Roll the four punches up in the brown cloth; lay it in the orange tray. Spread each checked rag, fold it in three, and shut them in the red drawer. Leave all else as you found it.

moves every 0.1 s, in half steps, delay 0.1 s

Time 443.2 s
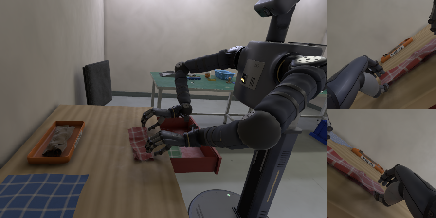C521 R489614473438577483426436480027t515526624i521568626m504568625r488567622l473570609e533551555 L499614419436577497577564504026t515474624i521433625m504433625r488432621l472430609e562551354

R526498507e506504506 L528498501
R524494507e506502508 L526496499
R524492509e506500510 L526494499
R524490511e506498510 L526490501
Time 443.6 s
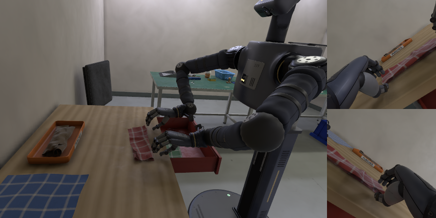C521 R495613475438577483426436480027t515526624i521568626m504568625r488567622l473570609e534551557 L505613419436577497577564504026t515474624i521433625m504433625r488432621l472430609e563552352

R524488511 L526488499
R524488509 L522488499
L514492498
R504498500
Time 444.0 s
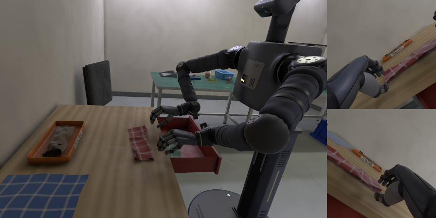C521 R500610477438577483426436480027t515526624i521568626m504568625r488567622l473570609e535551559 L510611419436577497577564504026t515474624i521433625m504433625r488432621l472430609e565552351

hold
R500500500498500500500
R500500500
hold
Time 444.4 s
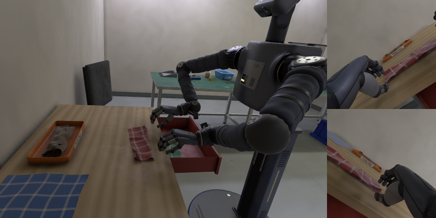C521 R500610477438577483426436480027t515526624i521568626m504568625r488567622l473570609e536551560 L510610419436577497577564504026t515474624i521433625m504433625r488432621l472430609e565551350

R498498500502498498500t500496500i500504500m500505500r500505500l500504500 L498498500500502498500t500505500i500494500m500494500r500494500l500494500
R492494502502488494500t500487500i500513500m500513500r500514500l500513500 L492492496498512494500t500514500i500486500m500486500r500486500l501487500
R486486504502480490500t500484500i500516500m500515500l500515500 L488486490498522490500t500516500i500484500m500485500r500485500l501487500
R484484506504476488500m500512500r500512500l500511500e507448534 L486486488500526488500m500489500r500489500
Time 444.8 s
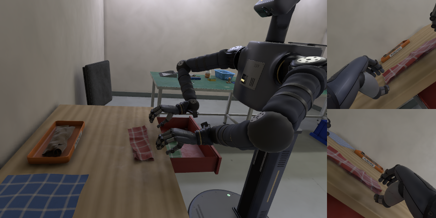C521 R498610477441579480426438475042t515519625i521575626m504576625r488576622l472578609e536549561 L509609418438579500579562499043t515482624i521424625m504424625r487423622l472421610e566549349

R486484504506474488500e507446532 L486486490500526486500l500495500e533462461
R486488504506474488500l500502500e509452530 L486486492498526486500e533466465
R484490504506474488500e515464530 L486488492498526488500r500499500l500498500e521460475
R484490502506474490500e517474526 L484490494498526488500e510456482
